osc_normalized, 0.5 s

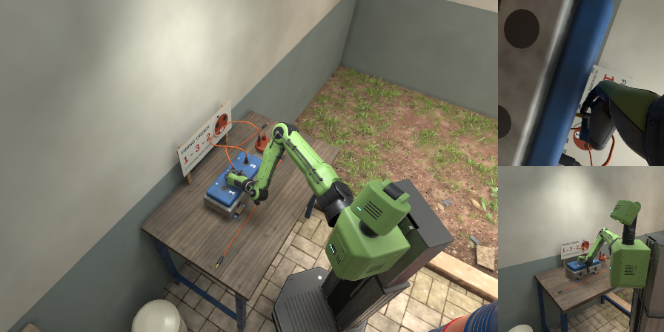R 333 -594 142, -24 -91 -32, 97 -26 1, 0, tips 9 37 104, 19 59 108, 7 46 62, -10 43 55. Base. Camera 551 335 1389, -18 -59 -78, -96 28 1

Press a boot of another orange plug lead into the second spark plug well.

[-0.001, -0.001, -0.023, 0.003, 0.004, 0.017, 1.00, 0.005, 0.024, -0.004, 0.007, -0.021, -0.002, 0.000, 0.000, 0.000, 0.000, 0.000, 0.000, 0.000, 0.000, 0.000]
